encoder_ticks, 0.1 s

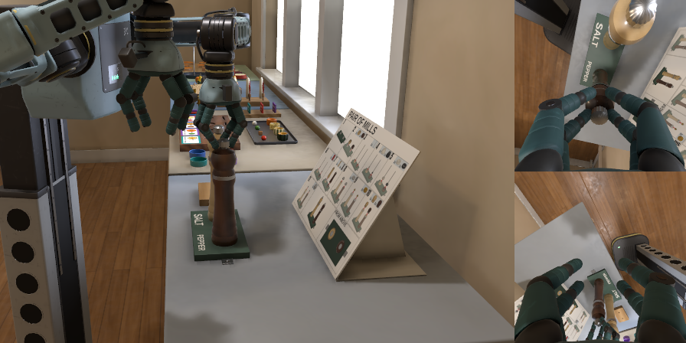R joints 117 95 -90 130 -74 112 51, 314 -361 342, 0 0 -100, -98 21 0, 48, tips 18 -32 131, 19 32 131, -19 32 131, -19 -32 131. L joints 93 0 -88 91 -87 92 123, 369 -97 246, 0 0 -100, 85 53 0, 11, tips 19 14 129, 19 -13 129, -19 -19 131, -19 16 131. Torso joints 753. Base. Camera 572 -1211 542, -10 95 -31, 99 11 1
3374,3127,1028,3528,1210,3317,2625,48,18,-32,131,19,32,131,-19,32,131,-19,-32,131,3102,2052,1050,3088,1053,3096,3449,11,19,14,129,19,-13,129,-19,-19,131,-19,16,131,753,0,0,2048

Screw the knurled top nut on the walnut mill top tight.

3375,3127,1028,3528,1210,3317,2625,48,18,-32,131,19,32,131,-19,32,131,-19,-32,131,3101,2054,1051,3087,1053,3098,3364,0,19,-5,120,19,15,112,-19,17,112,-19,-18,111,753,0,0,2048
